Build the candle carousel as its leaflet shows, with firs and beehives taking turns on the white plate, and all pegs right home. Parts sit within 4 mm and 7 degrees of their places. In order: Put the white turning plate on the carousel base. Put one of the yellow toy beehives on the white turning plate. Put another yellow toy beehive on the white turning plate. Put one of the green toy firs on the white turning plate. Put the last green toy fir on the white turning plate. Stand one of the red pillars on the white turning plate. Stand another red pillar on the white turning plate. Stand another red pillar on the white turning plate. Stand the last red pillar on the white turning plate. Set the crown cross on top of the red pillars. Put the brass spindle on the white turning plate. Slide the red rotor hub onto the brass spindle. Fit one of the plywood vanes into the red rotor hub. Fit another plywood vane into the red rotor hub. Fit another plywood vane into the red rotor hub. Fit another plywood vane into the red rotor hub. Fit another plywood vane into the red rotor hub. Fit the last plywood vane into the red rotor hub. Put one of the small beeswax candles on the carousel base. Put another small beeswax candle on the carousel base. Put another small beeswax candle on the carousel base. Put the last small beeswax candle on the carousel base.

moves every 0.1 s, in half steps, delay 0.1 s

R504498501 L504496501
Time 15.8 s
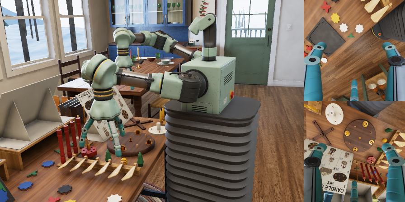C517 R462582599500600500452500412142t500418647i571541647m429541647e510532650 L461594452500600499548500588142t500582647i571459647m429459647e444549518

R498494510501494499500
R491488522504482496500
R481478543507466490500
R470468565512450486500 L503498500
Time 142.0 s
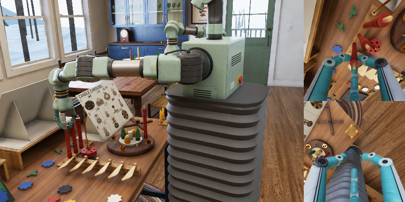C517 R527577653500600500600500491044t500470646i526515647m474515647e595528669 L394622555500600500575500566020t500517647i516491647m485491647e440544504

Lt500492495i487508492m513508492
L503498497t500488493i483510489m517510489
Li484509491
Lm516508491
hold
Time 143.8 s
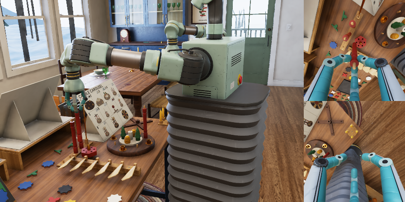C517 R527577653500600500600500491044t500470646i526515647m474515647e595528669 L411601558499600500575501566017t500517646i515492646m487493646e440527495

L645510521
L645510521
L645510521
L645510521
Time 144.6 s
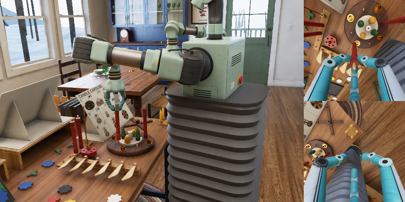C517 R527577653500600500600500491044t500470646i526515647m474515647e595528669 L457605565499600500575501566017t500517646i515492646m487493646e441525498

L611516515500500497500
L592522512
L561528505
L535530502
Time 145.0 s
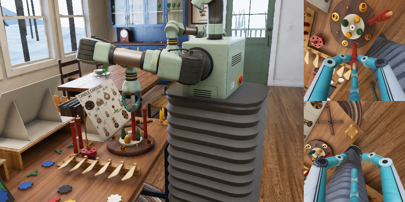C517 R527577653500600500600500491044t500470646i526515647m474515647e595528669 L474608568499600500575500566017t500517646i515492646m487493646e442528508

L514522497
hold
hold
L500500497
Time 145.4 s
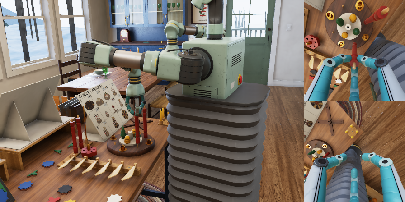C517 R527577653500600500600500491044t500470646i526515647m474515647e595528669 L477612568500600500575500566017t500517646i515492646m487493646e442531511

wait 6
L500496497
hold
hold
L499498496
L494502494
L493506493
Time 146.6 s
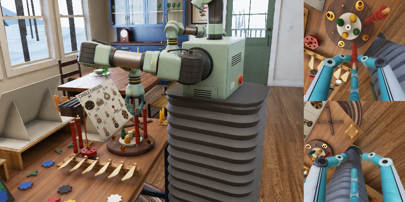C517 R527577653500600500600500491044t500470646i526515647m474515647e595528669 L477612568500600500575500566017t500517646i515492646m487493646e442531511

L494510494
L499510496
L500508497
L501506499
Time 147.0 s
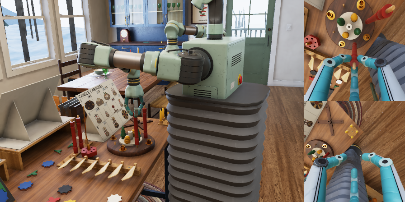C517 R527577653500600500600500491044t500470646i526515647m474515647e595528669 L476613568500600500575500566017t500517646i515492646m487493646e442532510

L501504499
L500506497
L501506496
L501508496
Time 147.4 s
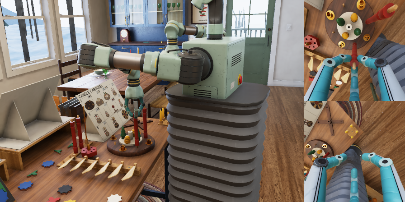C517 R527577653500600500600500491044t500470646i526515647m474515647e595528669 L476615568500600500575500566017t500517646i515492646m487493646e442533510

L501510496
L501510496
L500510497
L500510497
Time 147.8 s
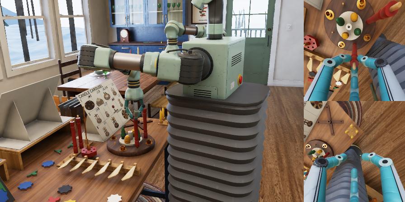C517 R527577653500600500600500491044t500470646i526515647m474515647e595528669 L476616568500600500575500566017t500517646i515492646m487493646e442534510

L500510497
L501508496
hold
L503502497
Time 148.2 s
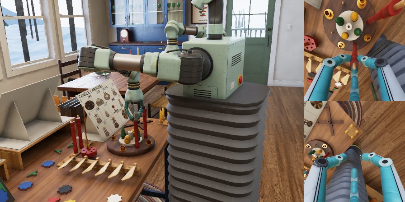C517 R527577653500600500600500491044t500470646i526515647m474515647e595528669 L475618568500600500575500566017t500517646i515492646m487493646e442536510

L500498497
hold
hold
L500498497
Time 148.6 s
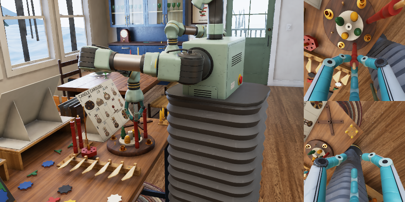C517 R527577653500600500600500491044t500470646i526515647m474515647e595528669 L476618568500600500575500566017t500517646i515492646m487493646e442536511

Lt500489495i485510491
hold
L503498497t500493497i490506495m510505495
Lt500499499i498501499m502501499
Lt500501500i501499500m499499500
Lt500502500i502499500m498499500
Lt500503500i503498500m497498500
Lt500506500i505497500m493496500
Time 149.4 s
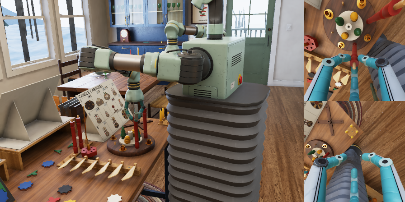C517 R527577653500600500600500491044t500470646i526515647m474515647e595528669 L476618568500600500575500566021t500519646i517491646m485492646e442536511

Lt500506500i505497500m493496500
Li504497500
hold
hold
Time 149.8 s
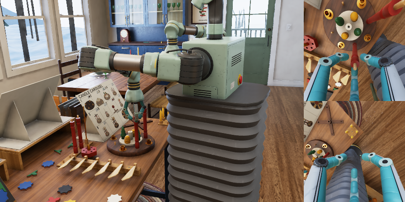C517 R527577653500600500600500491044t500470646i526515647m474515647e595528669 L476618568500600500575500566035t500525646i522487646m478488646e442536511

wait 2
L500494497
L500482497
L501468496
L501452496
L501442496
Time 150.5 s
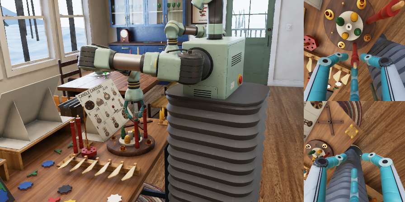C517 R527577653500600500600500491044t500470646i526515647m474515647e595528669 L476617568500600500575500566036t500525646i522487646m477487646e442534510

L503432497
L501430499
L501432496
L501440496
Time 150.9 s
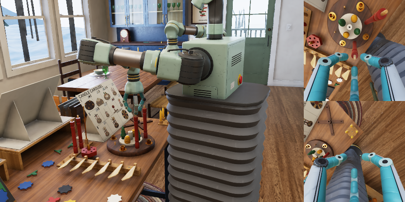C517 R527577653500600500600500491044t500470646i526515647m474515647e595528669 L476607568500600500575500566036t500525646i522487646m477487646e443528509

L501452496
L501466496
hold
L500490497
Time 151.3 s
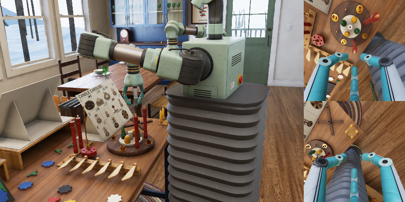C517 R527577653500600500600500491044t500470646i526515647m474515647e595528669 L476599568500600500575500566036t500525646i522487646m477487646e443522508

hold
hold
hold
B500498499
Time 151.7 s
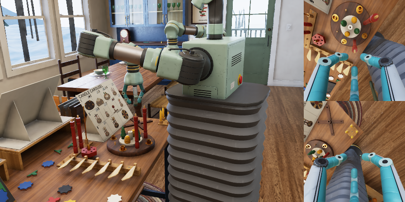C517 R527577653500600500600500491044t500470646i526515647m474515647e595528669 L476598568500600500575500566036t500525646i522487646m477487646e443521507

B502491495
B505479488
B508467480
B511456474
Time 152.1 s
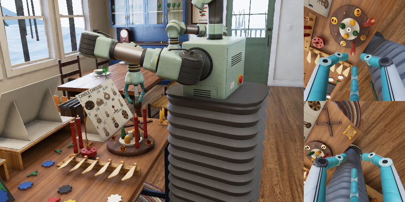C517 R531576657501600501599500489044t500470646i526515647m474515647e598528672 L477598573500600501577499564036t500525646i522487646m477487646e444521513

B512448469
B513443466
B513441465
B513443466
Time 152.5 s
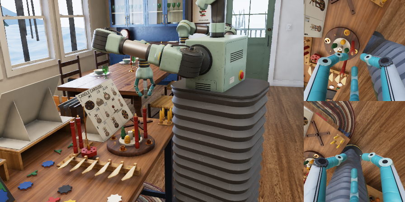C517 R550577683500600499598500480044t500470646i526515647m474515647e617528689 L489598604500600500582500557036t500525646i522487646m477487646e450522543

B511449470
B510458474
B508468481
B505480488
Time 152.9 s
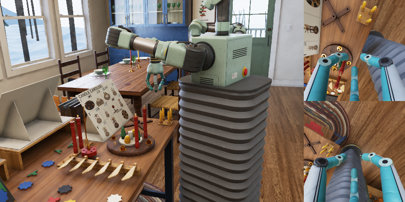C517 R570577703500600499596500472044t500470646i526515647m474515647e637527704 L503598629500600500587500550036t500525646i522487646m477487646e458521572

hold
hold
hold
hold
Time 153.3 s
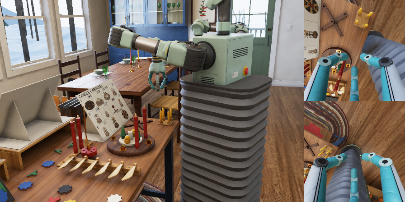C517 R572577705500600500596500471044t500470646i526515647m474515647e642527708 L504598632500600500587500549036t500525646i522487646m477487646e460521579

hold
hold
hold
hold
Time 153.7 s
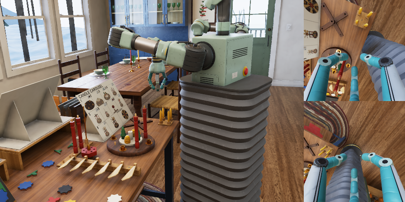C517 R573577705500600500596500471044t500470646i526515647m474515647e642528707 L505598633500600500587500549036t500525646i522487646m477487646e461521580

hold
hold
hold
hold
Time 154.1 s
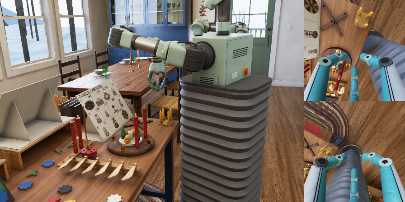C517 R573577705500600500596500471044t500470646i526515647m474515647e642527708 L504598632500600500587500549036t500525646i522487646m477487646e461522580

hold
L486500488t500507500i505497500m495497500
L465500475
L436502456
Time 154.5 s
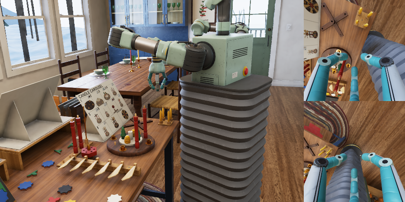C517 R573577706500600500596500471044t500470646i526515647m474515647e642528707 L504598632500600500587500549041t500529646i524486646m475486646e461521580

L413504442
L395506429m499499500
L384508423500498500500
L380508421
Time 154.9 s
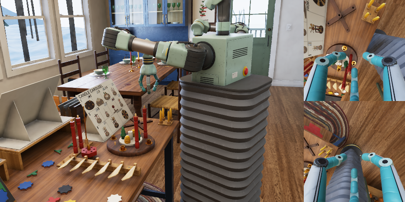C517 R572577705500600500596500471044t500470646i526515647m474515647e642527707 L490599623500600500587500549048t500532646i527484646m472484646e456522567

L377508421
L377508421
L376508420
L377508418
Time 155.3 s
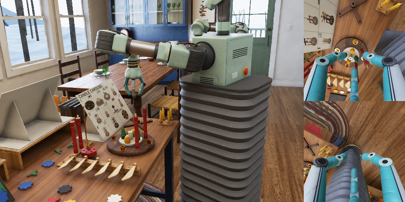C517 R573577705500600500596500471044t500470646i526515647m474515647e642528707 L470601612501600500587499550048t500532646i527484646m472484646e452523547

L377508418500498503500
L377508418
L376508420
L377508421
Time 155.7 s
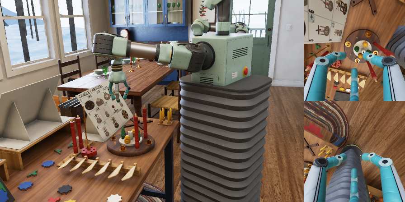C517 R573577705500600500596500471044t500470646i526515647m474515647e642528707 L450602599500600500586500550048t500532646i527484646m472484646e452525532

L377508421
L378508420
L378508420499498501500
L378508420
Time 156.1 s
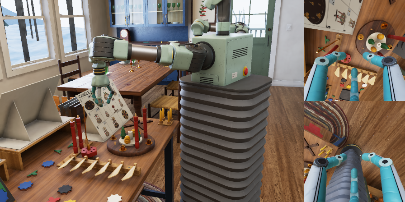C517 R572577705500600500596500471044t500470646i526515647m474515647e642528707 L430604587500600500586500551048t500532646i527484646m472484646e453528522

L378508420
L384506423
L391506427
L406512437
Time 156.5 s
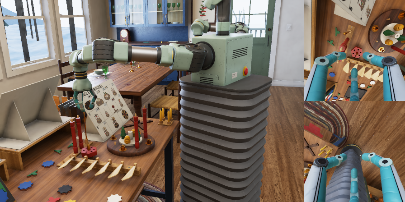C517 R572577705500600500596500471044t500470646i526515647m474515647e642528707 L410606575501600500586500551048t500532646i527484646m472484646e453530520

L425518450
L451526467
L473528481
L490522493
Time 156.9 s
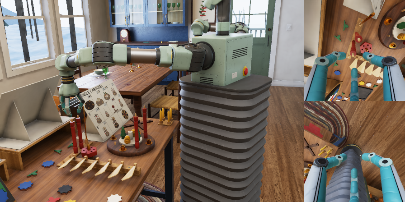C517 R572577705500600500596500471044t500470646i526515647m474515647e642528707 L398609567500600500586500551048t500532646i527484646m472484646e452533523

hold
L501502499
hold
L504498499500498500500
hold
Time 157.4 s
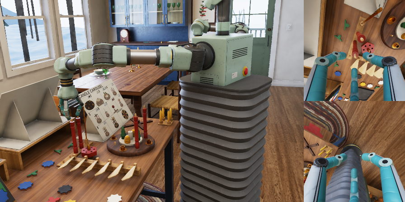C517 R572577705500600500596500471044t500470646i526515647m474515647e642528707 L397612567500600500586500551048t500532646i527484646m472484646e452535524

hold
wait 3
L506496500
hold
hold
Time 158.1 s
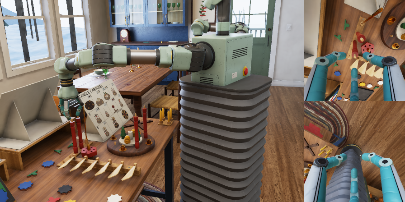C517 R572577705500600500596500471044t500470646i526515647m474515647e642528707 L397612567500600500585500552048t500532646i527484646m472484646e452535524

hold
L504510501t500497500i497502500m503502500
L506524503t500496500i496502500m504502500
L506540503i496502500m504502500
L504548501t500496500i496502500m504502500
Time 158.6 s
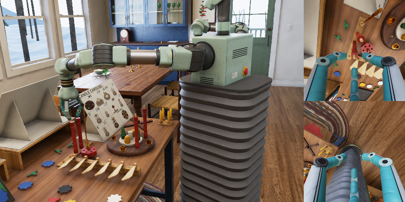C517 R572577705500600500596500471044t500470646i526515647m474515647e642528707 L398613567500600500585500552044t500530646i525485646m474485646e452536525

L504544501t500496500i496502500m504502500
L504536499t500496500i496502500m504502500e498518513
L504520499t500496500i496502500m504502500e500506511
Lt500496500i496503500m504502500
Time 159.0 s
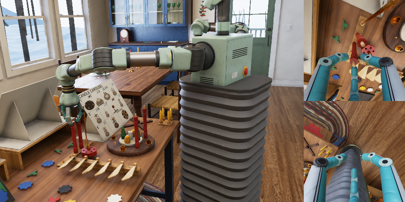C517 R572577705500600500596500471044t500470646i526515647m474515647e642528707 L398621568500600500585500552034t500525646i521488646m479488646e451540526

L503500500t500496500i496503500m504502500
Lt500496500i496503500m504503500
Lt500496500i496502500m504503500
Lt500496500i496502500m504503500
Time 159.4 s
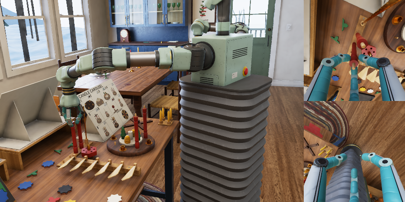C517 R572577705500600500596500471044t500470646i526515647m474515647e642528707 L398622568500600500585500552024t500520646i517491647m483490647e451540526

Lt500496500i496502500m504502500
Lt500499499i497502498m503502498
Lt500494497i491505495m509505495
Lt500490495i485509491m515509491
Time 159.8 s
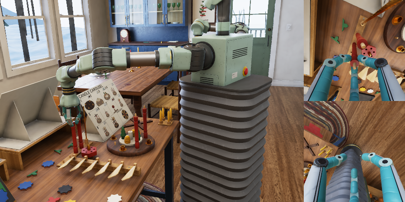C517 R572577705500600500596500471044t500470646i526515647m474515647e642528707 L398622568500600500585500552019t500518647i514492647m485491647e451540526

Lt500488495i484509491m516509491
hold
L504490499t500489494
L504482499
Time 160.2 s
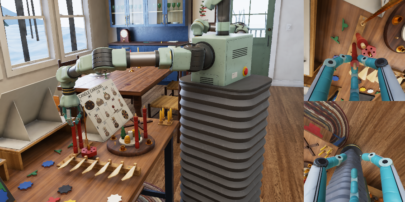C517 R572577705500600500596500471044t500470646i526515647m474515647e642528707 L398622568500600500585500552016t500517646i513493646m486493646e451540526

L503470497
L501460499
L511448500
L527438505
